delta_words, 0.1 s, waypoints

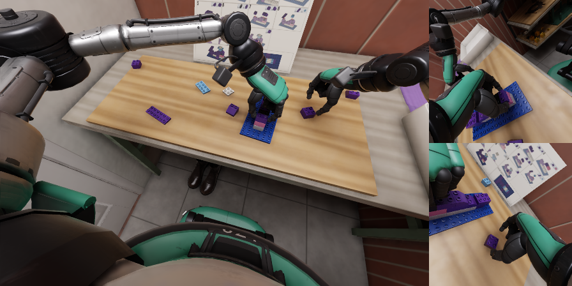R 288 351 325, 0 100 1, -15 0 99, 32, tips 16 15 124, 15 79 125, 6 43 74, -10 40 66, -22 39 60. L 122 342 273, 2 100 0, -91 1 42, 18, tips 16 -24 124, 15 -68 125, 7 -45 63, -10 -42 56, -22 -42 51. Base. Camera 421, -4 87 49, 100 4 0

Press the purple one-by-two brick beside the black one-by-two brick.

R left 1 down 4 away 1 tipaway 0 open 1t500501500i500500500m500500500r500500500l500500500 L up 2 open 2t500502500i500499500m500501501r500500500l500500500 B500500500
